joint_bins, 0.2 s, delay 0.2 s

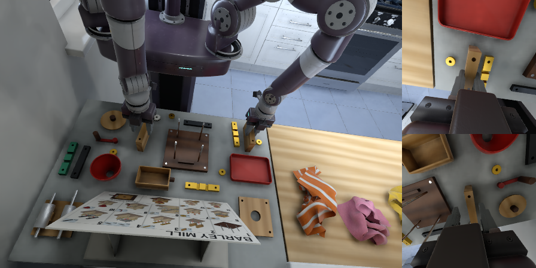R joints -31 32 34 119 0 -5 38, 280 -55 106, 1 0 -100, -12 -99 0, 46. L joints 52 36 45 113 -1 -13 -51, 201 368 60, 0 0 -100, 0 -100 0, 21. Torso joints 770. Base. Camera 684 82 716, -56 10 -83, -5 99 15

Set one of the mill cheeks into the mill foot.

128 128 128 128 128 128 128 125 98 109 122 143 128 139 158 0 128 128 128 128
